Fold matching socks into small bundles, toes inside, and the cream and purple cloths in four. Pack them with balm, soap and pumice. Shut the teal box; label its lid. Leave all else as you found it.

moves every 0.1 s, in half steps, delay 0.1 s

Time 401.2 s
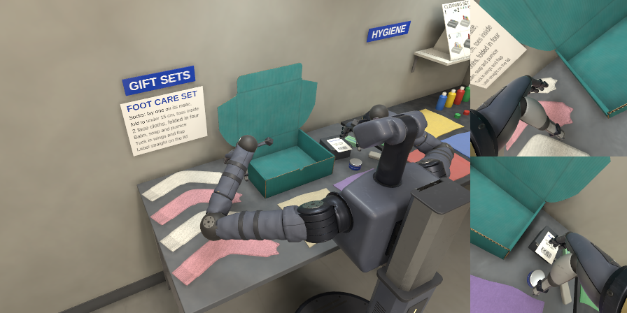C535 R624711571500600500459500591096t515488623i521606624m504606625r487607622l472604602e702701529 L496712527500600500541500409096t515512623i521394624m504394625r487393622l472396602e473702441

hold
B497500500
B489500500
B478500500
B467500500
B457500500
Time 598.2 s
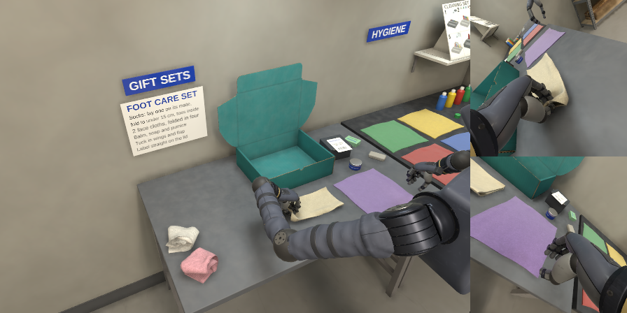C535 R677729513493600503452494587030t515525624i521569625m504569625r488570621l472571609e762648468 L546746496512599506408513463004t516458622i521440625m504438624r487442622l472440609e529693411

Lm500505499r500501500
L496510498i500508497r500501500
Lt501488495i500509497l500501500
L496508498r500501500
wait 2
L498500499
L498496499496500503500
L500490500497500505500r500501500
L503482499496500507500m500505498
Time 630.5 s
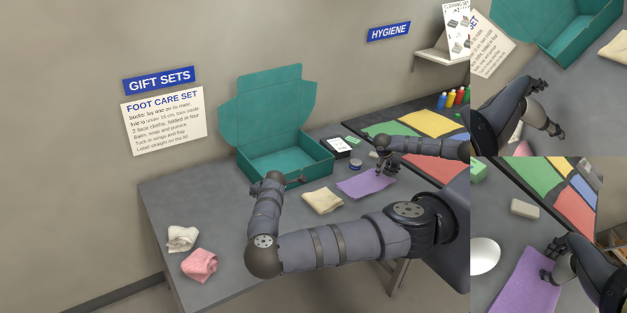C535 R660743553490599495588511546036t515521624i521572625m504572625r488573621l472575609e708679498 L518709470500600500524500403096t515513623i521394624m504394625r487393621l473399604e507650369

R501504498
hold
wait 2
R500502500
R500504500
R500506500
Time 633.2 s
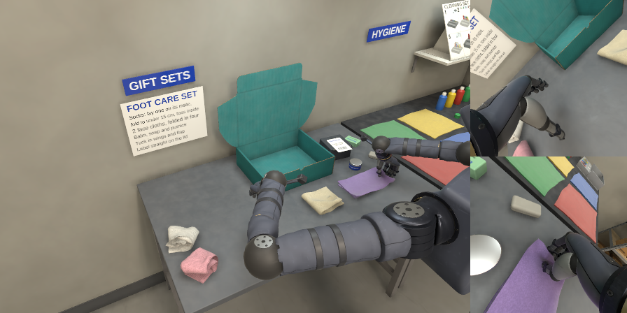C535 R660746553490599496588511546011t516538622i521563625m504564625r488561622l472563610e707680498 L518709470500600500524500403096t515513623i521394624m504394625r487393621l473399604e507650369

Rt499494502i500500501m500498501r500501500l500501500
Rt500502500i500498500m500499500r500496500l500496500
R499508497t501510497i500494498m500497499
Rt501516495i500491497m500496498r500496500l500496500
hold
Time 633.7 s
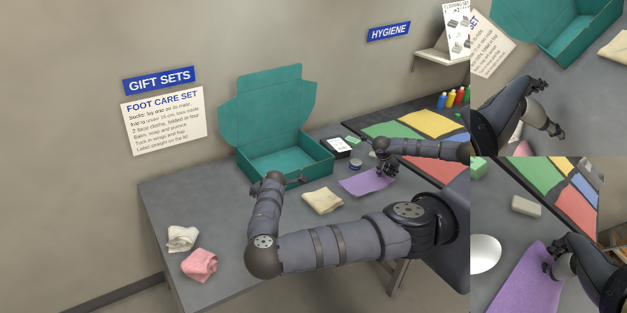C535 R660746553490599496588511547008t516538622i521560624m504562625r488560622l472562610e707680498 L518709470500600500524500403096t515513623i521394624m504394625r487393621l473399604e507650369

R502508501
Rt501512496i499493498r500499500l500499500
R502510501i499492497m500497499r500498500
Rt501513495
Rl500499500
hold
R503508499
hold
hold
R503510499
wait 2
R502500501
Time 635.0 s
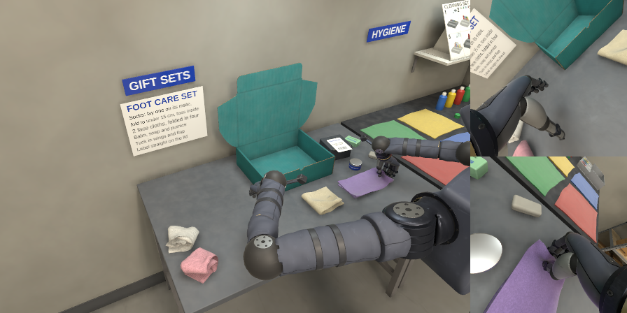C535 R660746553490599496588511547004t515541622i520560624m504560624r488558622l472559610e707680498 L518709470500600500524500403096t515513623i521394624m504394625r487393621l473399604e507650369

R502498501500500496500
R500492500501500494500
R498480499
R496472498502500496500e498482508
R496470498503500495500i500491497e496472513
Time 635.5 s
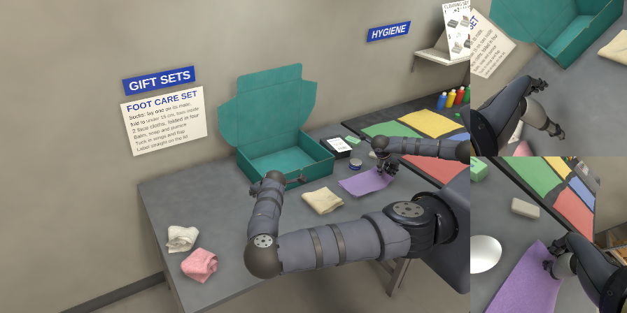C535 R660743553493600496588508547003t516542622i520560624m504560624r488558622l472559610e707679498 L518709471500600500524500403096t515513623i521394624m504394625r487393621l473399604e507650369

R495472497503498495500e496472513
R495474497501498494500e493478510
R493474496502500492500e489482508
R491474496504500493500e488480510
R487476494503500495500m500497499e488476510
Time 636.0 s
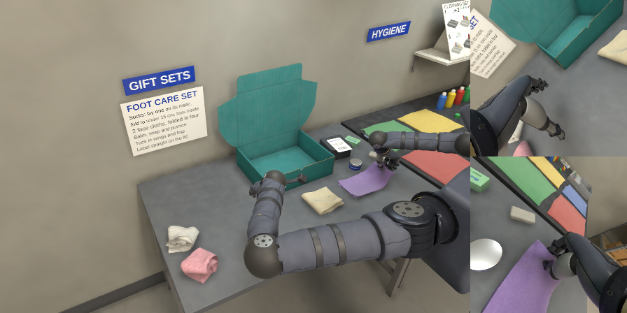C535 R658735552500600499588501547003t516542622i521560625m504560624r488557622l472559610e705672501 L518709470500600500524500403096t515513623i521394624m504394625r487393621l473399604e507649369

R486476493503500495500e486472511
R484478492504500493500e481470511
R482478491504500493500e477472511
R480480490503500495500e478476509
R480482490503500495500e479482506
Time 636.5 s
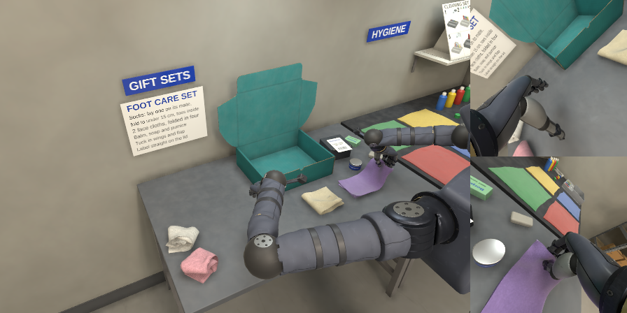C535 R654729550506600502588494547003t516542622i521560625m504560624r488557622l472559610e701665504 L518709470500600500524500403096t515513623i521394624m504394625r487393621l473399604e507649369

R487486491503500495500e482486505
R492492494e489488504
R496496498e495494502
Re497496501
R500502500
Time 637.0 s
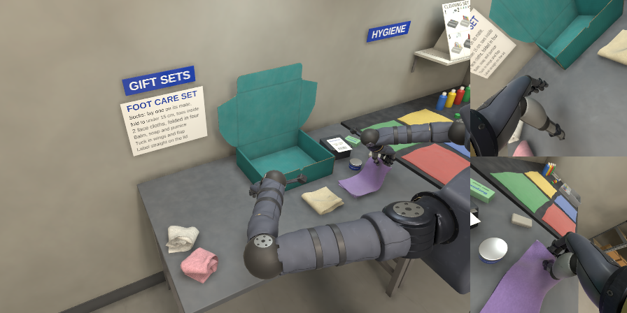C535 R651726549508600504588491547003t516542622i521561625m504560624r488557622l472559610e697661505 L518709470500600500524500403096t515513623i521394624m504394625r487393621l473399604e507649369

hold
hold
R496498498501500498500
R493494496e489488504
R489492495501500498500e487482505
R486490493502500496500e483486503
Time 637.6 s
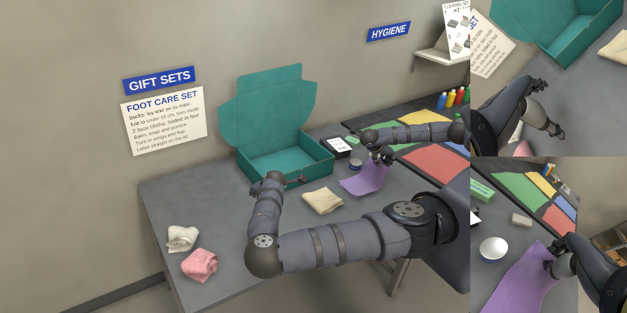C535 R651726548509600504588490547003t516542622i521561625m504560624r488557622l472559610e696660506 L518709470500600500524500403096t515513623i521394624m504394625r487393621l473399604e507650369

R482490491503502495500e477486502
R480490490504502495500e472488502
R477492489504502495500e470484501
R475492488503502495500e462480501
R475492488504500493500
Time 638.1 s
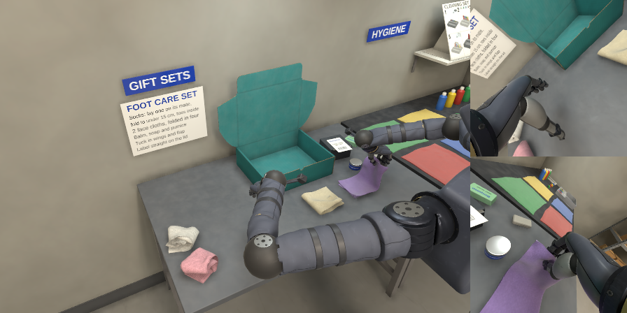C535 R645723546513599507588485546003t516542622i521561625m504560624r488557622l472559610e689656506 L518709470500600500524500403096t515513623i521394624m504394625r487393621l473399604e507649369

R475496488504500493500
R473498487503502495500
R473500487503502495500
R473502487503500495500
R473506487504500493500
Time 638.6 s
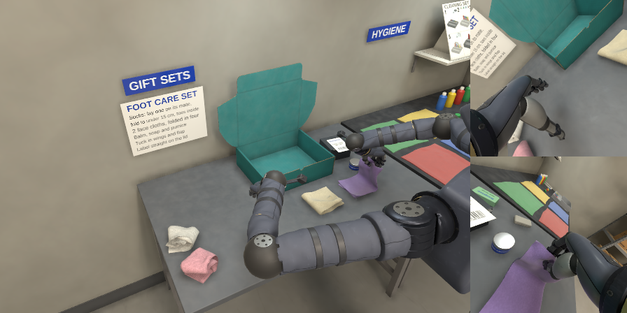C535 R638722543519598509587479544003t516542622i521561625m504560624r488557622l472559610e679655505 L518709470500600500524500403096t515513623i521394624m504394625r487393621l473399604e507649369

R473508487505502494500
R473510487504502495500
R475512488503500495500
R475514488504500493500
R475516488504502493500
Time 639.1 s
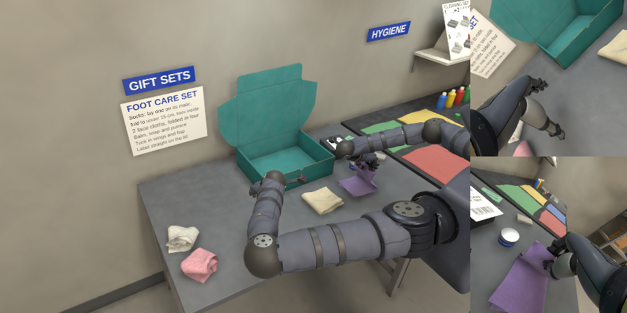C535 R631725539525596513586472543003t516543621i521561625m504560624r488557622l472559610e669658503 L518709470500600500524500403096t515513623i521394624m504394625r487393621l473399604e507649369

R477516489503500495500
R478516489503500495500
R480516490503500495500
R480518490502500496500
R481520493504500497500
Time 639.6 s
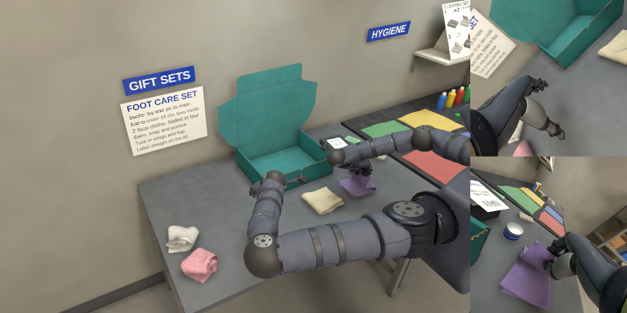C535 R625729536531594515584466541003t516543621i521561625m504560624r488557622l472559610e659662498 L518709470500600500524500403096t515513623i521394624m504394625r487393621l473399604e507649369

R481522493504500495500e470528479
R484522492503500495500e473534478
R486522493502500496500e477530478
R487520494502500496500e477526478
R491518496e480522481
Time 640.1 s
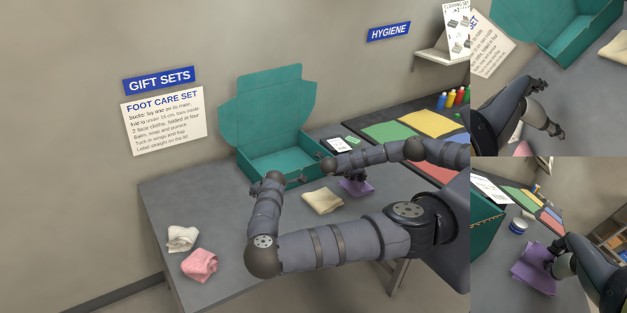C535 R620735534534592517583462540003t516543621i521561625m504560624r488557622l472559610e652669492 L518709470500600500524500403096t515513623i521394624m504394625r487393621l473399604e507650369

R493516496501500498500e486518484
R495512497501498498500
R496508498503498499500
hold
R498502499
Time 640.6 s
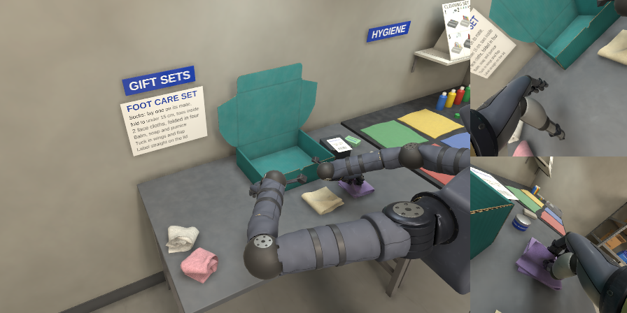C535 R618739533536591518582459540003t516543621i521561625m504560624r488557622l472559610e648673488 L518709470500600500524500403096t515513623i521394624m504394625r487393621l473399604e507650369

hold
hold
hold
R498502499497502501500
R496504498
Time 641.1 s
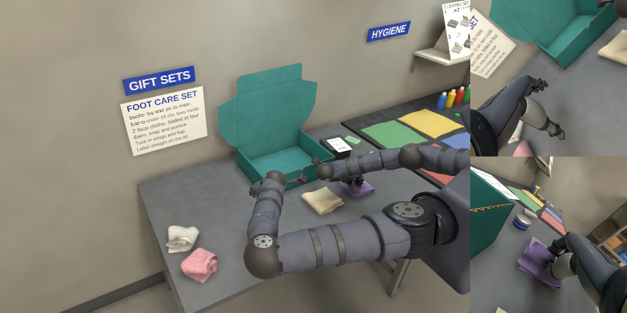C535 R618739533536591518582460540003t516543621i521561625m504560624r488557622l472559610e648674488 L518709470500600500524500403096t515513623i521394624m504394625r487393621l473399604e507650369

R495506497498500504500
R495506497498500504500
hold
hold
hold
R498498499498500504500
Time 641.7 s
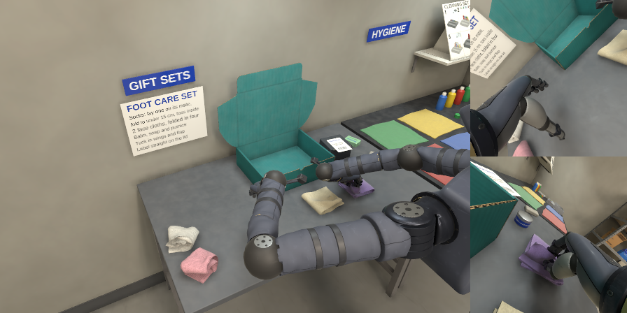C535 R616741533534592516583462540003t516543621i521561625m504560624r488557622l472559610e647674487 L518709470500600500524500403096t515513623i521394624m504394625r487393621l473399604e507650369

R496498498497500505500
R497500501497500505500
R497500501496500507500i500490497m500497499
R496498498496500507500t501506498i500492498m500498499r500500499l500501500
R496500498496500507500t500495501i500498499m500501500r500504500l500505500
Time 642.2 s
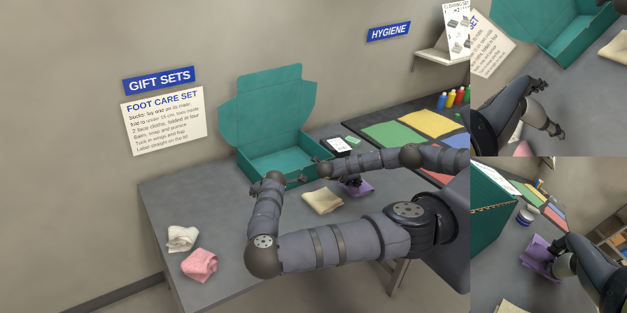C535 R616740533530594514585467541003t516543621i521561625m504560624r488557622l472559610e648673489 L518709470500600500524500403096t515513623i521394624m504394625r487393621l473399604e507650369

R496500498496500507500t499488503i500502500m500503501r500506500l500507500
R496498498497500505500t499487502i500504500m500505501r500507500l500507500
R496498498497500505500t499487502i500506501m500505501r500506500l500505500
R496500498496500507500t500493500l500503500
R498500499496500507500t500496500i500504500m500504500r500504500l500504500
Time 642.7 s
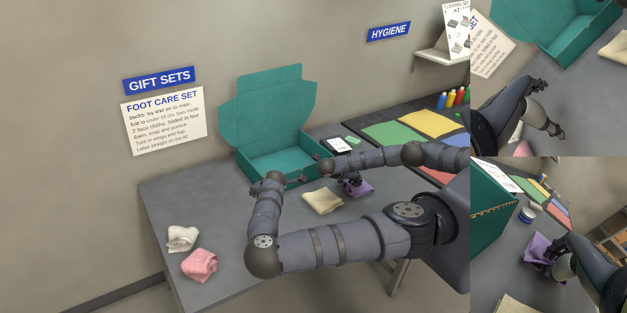C535 R614740532524596511587473542021t515529624i521564625m504565625r488565622l472567610e651672490 L518709470500600500524500403096t515513623i521394624m504394625r487393621l473399604e507650369

R498500499497500505500
Rm500502500
R498498499
hold
hold
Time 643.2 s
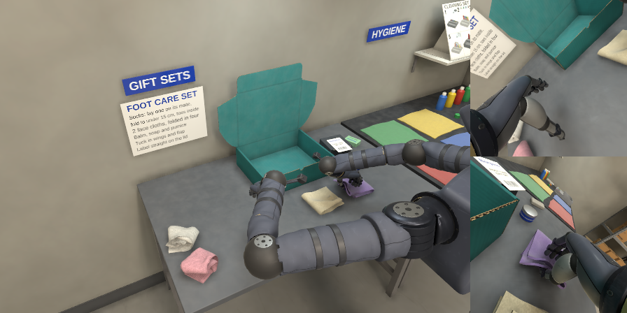C535 R614740532521597510588477543028t515525624i521568625m504568625r488569622l472571610e652672492 L518709470500600500524500403096t515513623i521394624m504394625r487393621l473399604e507650369

hold
R498500499500500504500t500499500i500501500m500501500r500501500l500501500
R495500497499500506500
R493498496496500507500
R491498496496500509500
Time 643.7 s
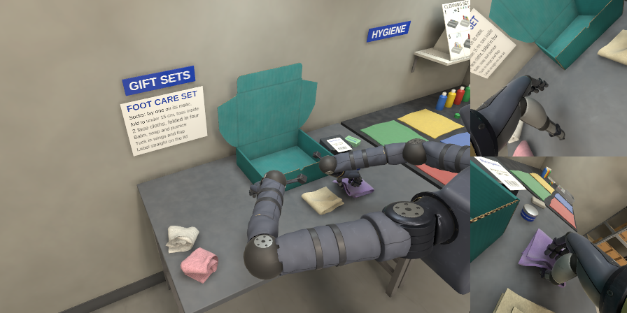C535 R612740531517598509588480543030t515525624i521569625m504569625r487570622l472572610e653672492 L518709470500600500524500403096t515513623i521394624m504394625r487393621l473399604e507650369

R491496496495500511500
R491494496494498513500
R495490496495496511500
R501484498495492511500
R503470499494490508500
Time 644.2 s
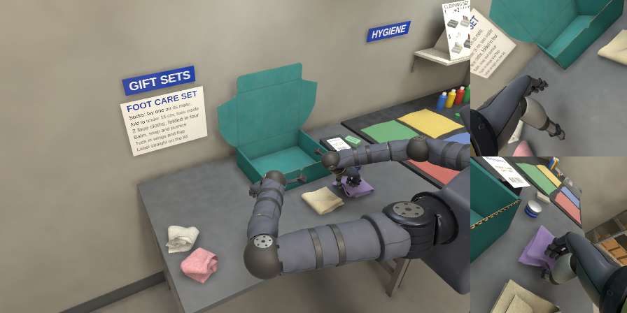C535 R610738530507600504589492546030t515524624i521569625m504569625r487570622l472572610e657670495 L518709470500600500524500403096t515513623i521394624m504394625r487393621l473399604e507650369

R505460498495488506500
R505458498496488507500
R507462499496488507500e532468520
R506472501496486505500e525466517
R506480501497484501500e519476511
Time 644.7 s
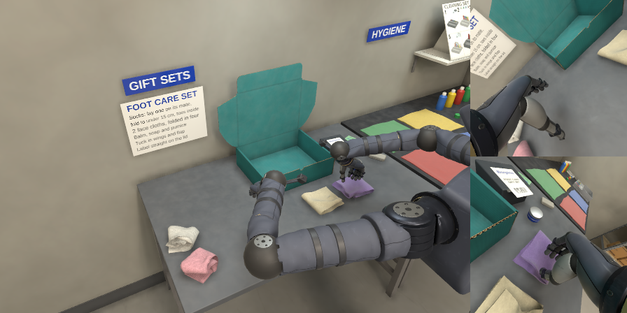C535 R611728529500600501583500556030t515524624i521569625m504569625r487570622l472572610e666663501 L518709470500600500524500403096t515513623i521394624m504394625r487393621l473399604e507650369

R509484500500482500500e524486510
R511486501500482500500
R514488503500482500500
R514488503500482500500
R517488502500482500500
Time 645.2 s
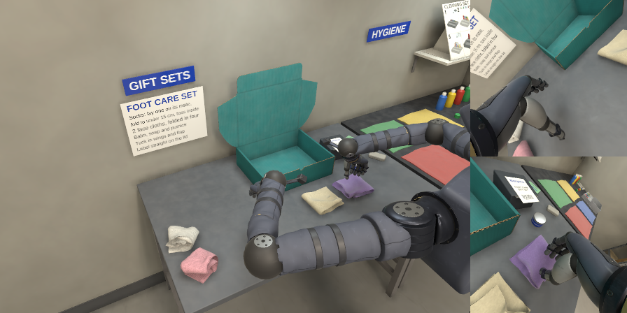C535 R614724530500600500572500569030t515524624i521569625m504569625r487570622l472572610e673659504 L518709470500600500524500403096t515513623i521394624m504394625r487393621l473399604e507649369

R519490503500482500500
R521492503500482500500
R522492504500482500500
R524492505500482500500
R526494506500484500500
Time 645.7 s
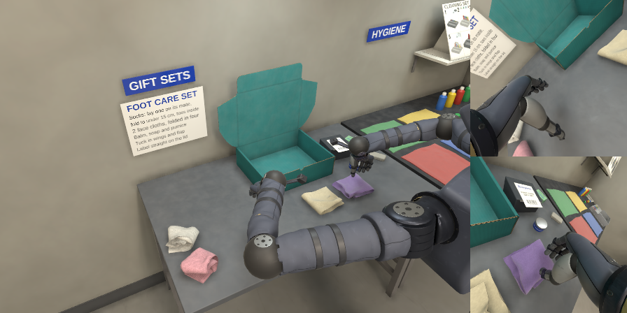C535 R619722531499600500559500581030t515524624i521569625m504569625r487570622l472572610e682655506 L518709470500600500524500403096t515513623i521394624m504394625r487393621l473399604e507649369

R526494506500484500500
R522496504500484500500
R521498503500488500500
R519498503500490500500
R514500503498492499500
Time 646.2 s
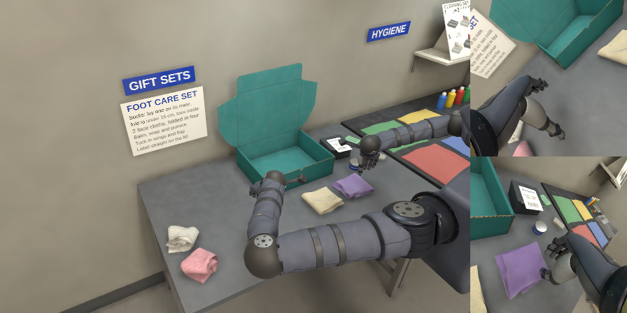C535 R626721532500600501547500588030t515524624i521569625m504569625r487570622l472572610e692653507 L518709470500600500524500403096t515513623i521394624m504394625r487393621l473399604e507649369

R508500502500494500500
R504500500500498500500
R502500501
hold
hold
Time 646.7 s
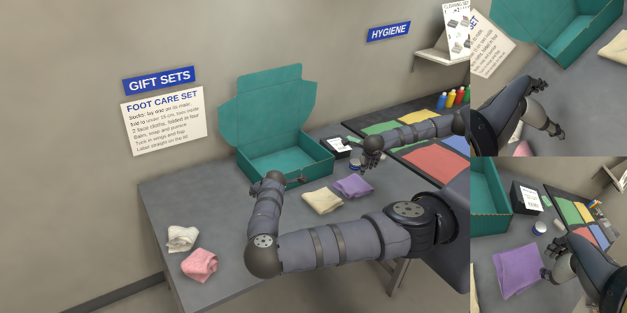C535 R627720533500600500544500590030t515524624i521569625m504569625r487570622l472572610e695652507 L518709470500600500524500403096t515513623i521394624m504394625r487393621l473399604e507649369

R501500498
R503500499 B500500501
R504500500 L499500497 B501500502
R505500498 L498500495 B501500504
R506500496 L496500494500498500500 B502500506
R509500495500502500500 L495500493 B502500507
R512500497 L496500494 B503500508
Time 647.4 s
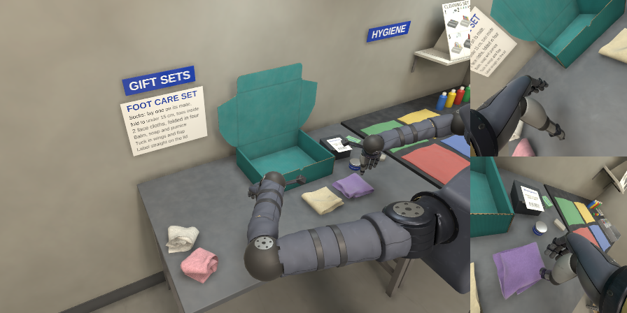C535 R627721532500600500543500590030t515524624i521569625m504569625r487570622l472572610e694652508 L517709469500600500525500403096t515513623i521394624m504394625r487393621l473399604e507649367

R517500497500502500500 L498498495 B503500510
R520500496500504500500 L498498495500498500500 B503500512
R522500495500504500500 L496500494 B504500513
R525498494500504500500 L496500494 B505500514
R529500494500506500500 L495500496 B505500515
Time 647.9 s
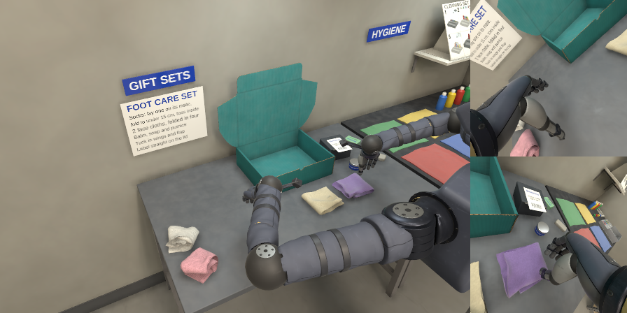C535 R625721532499600500542500591030t515524624i521569625m504569625r487570622l472572610e693652511 L512709464500600500530500405096t515513623i521394624m504394625r487393621l473399604e508649361

R533500496500506500500 L497500496500498500500 B505500516
R536500495500506500500 L498500495 B505500517
R537500493500506500500 L498500495 B506500519
R539500492500506500500 L498500495 B506500520
R541500493498508499500 L498500495500498500500 B506500520
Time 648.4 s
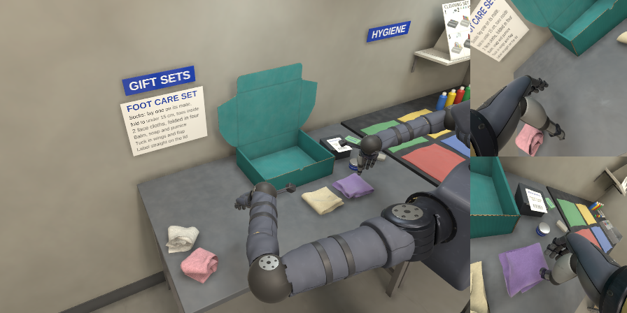C535 R624720532499600500541500591030t515524624i521569625m504569625r487570622l472572610e691652516 L505709456500600500538500407096t515513623i521394624m504394625r487393621l473399604e509649353

R546500493498508499500 B506500521
R547500494500508500500 L499500497 B507500522
R549500495500508500500 L498500495 B507500522
R550500493500508500500 B507500523
R551500491500510500500 L499500497 B508500524
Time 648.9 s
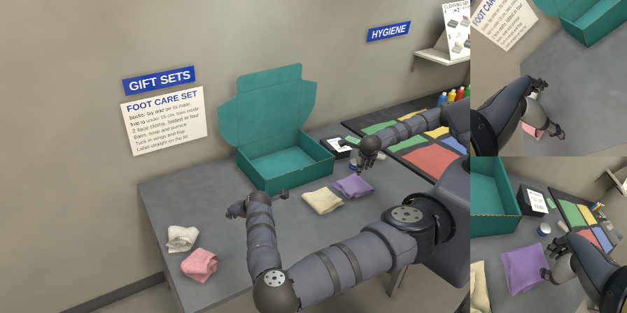C535 R623720532499600500540500592030t515524624i521569625m504569625r487570622l472572610e690651522 L498709446500600500546500411096t515513623i521394624m504394625r487393621l473399604e511648344

R553500492499510497500 B508500524
R552500494499510497500 L499500497 B507500524
R554500495500510500500 B507500524
R556500494500510500500 B508500524
R555500493500508500500 B508500524
